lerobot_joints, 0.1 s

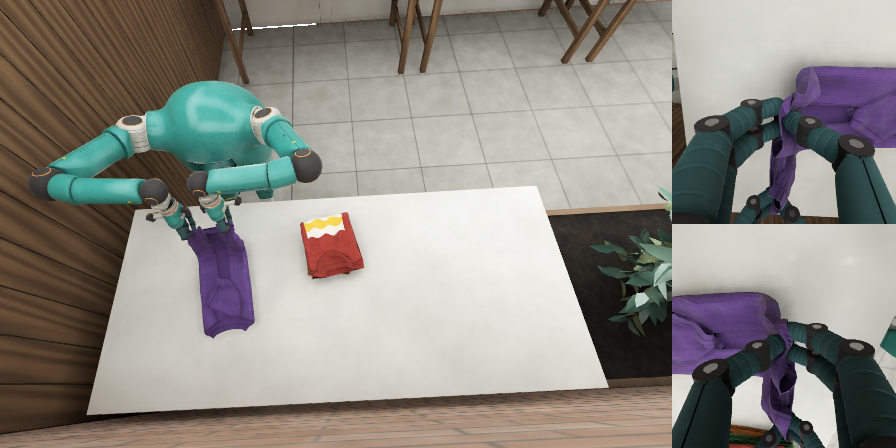R joints 136 56 -82 117 108 -85 -102, 422 -48 939, 8 1 -100, -98 -18 -8, 0, tips 0 -7 143, 12 8 145, -12 9 145. L joints 136 62 -82 123 109 -85 -80, 404 75 939, 7 -1 -100, 98 18 7, 0, tips 0 7 143, 12 -8 145, -12 -7 145. Torso joints 356. Base. Camera 915 465 1963, -43 -2 -90, 4 100 -4
{"right_j1.pos": 136.0, "right_j2.pos": 56.5, "right_j3.pos": -82.0, "right_j4.pos": 116.5, "right_j5.pos": 107.6, "right_j6.pos": -84.7, "right_j7.pos": -101.6, "right_grip.pos": 0, "right_thumb_x.pos": 0.0, "right_thumb_y.pos": -7.4, "right_thumb_z.pos": 142.9, "right_index_x.pos": 11.5, "right_index_y.pos": 7.6, "right_index_z.pos": 144.7, "right_middle_x.pos": -11.5, "right_middle_y.pos": 8.7, "right_middle_z.pos": 145.0, "left_j1.pos": 135.8, "left_j2.pos": 61.7, "left_j3.pos": -81.5, "left_j4.pos": 122.5, "left_j5.pos": 108.7, "left_j6.pos": -84.7, "left_j7.pos": -80.1, "left_grip.pos": 0, "left_thumb_x.pos": 0.0, "left_thumb_y.pos": 7.1, "left_thumb_z.pos": 143.2, "left_index_x.pos": 11.5, "left_index_y.pos": -7.7, "left_index_z.pos": 145.3, "left_middle_x.pos": -11.5, "left_middle_y.pos": -6.9, "left_middle_z.pos": 145.1, "t1.pos": 356.1, "forward.pos": 0.0, "left.pos": 0.0, "turn_left.pos": 0.0}

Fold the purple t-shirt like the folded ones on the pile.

{"right_j1.pos": 136.7, "right_j2.pos": 55.5, "right_j3.pos": -81.6, "right_j4.pos": 111.5, "right_j5.pos": 108.4, "right_j6.pos": -86.4, "right_j7.pos": -105.2, "right_grip.pos": 0, "right_thumb_x.pos": 0.0, "right_thumb_y.pos": -0.3, "right_thumb_z.pos": 139.8, "right_index_x.pos": 11.5, "right_index_y.pos": 2.5, "right_index_z.pos": 142.6, "right_middle_x.pos": -11.5, "right_middle_y.pos": 1.3, "right_middle_z.pos": 142.1, "left_j1.pos": 136.9, "left_j2.pos": 61.9, "left_j3.pos": -82.0, "left_j4.pos": 118.4, "left_j5.pos": 109.2, "left_j6.pos": -86.1, "left_j7.pos": -84.2, "left_grip.pos": 0, "left_thumb_x.pos": 0.0, "left_thumb_y.pos": -0.2, "left_thumb_z.pos": 139.9, "left_index_x.pos": 11.5, "left_index_y.pos": -0.9, "left_index_z.pos": 142.3, "left_middle_x.pos": -11.5, "left_middle_y.pos": -1.2, "left_middle_z.pos": 143.0, "t1.pos": 356.6, "forward.pos": 0.2, "left.pos": -0.1, "turn_left.pos": 0.0}
